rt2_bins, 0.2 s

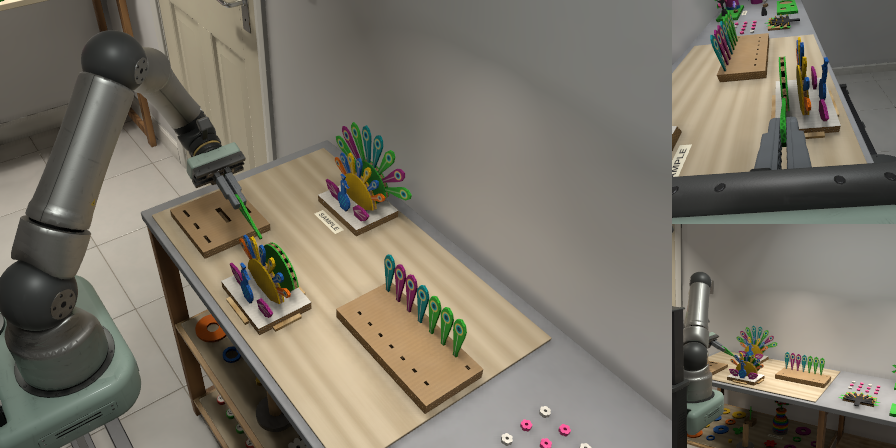R 450 115 131, -1 -92 -39, -100 1 0, 5. Camera 12 -855 971, 43 62 -65, 82 -58 0

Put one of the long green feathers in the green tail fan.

0 127 124 124 128 128 128 241
